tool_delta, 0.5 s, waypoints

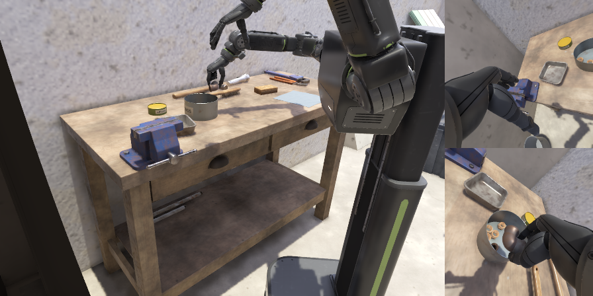R -25 339 1244, -1 100 1, -97 -1 -23, 12, tips 12 23 104, 12 57 104, 5 38 52, -9 36 47, -18 35 43. L 27 135 930, 0 100 0, 100 0 -9, 81, tips 13 10 103, 18 -89 104, 3 -90 105, -11 -90 102, -24 -88 86. Camera 1342, 1 45 89, 100 -1 0

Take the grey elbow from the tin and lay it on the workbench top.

R509420550501501480488t501518494i503482494m500500500r500500500l500500500 L499500500500500500500
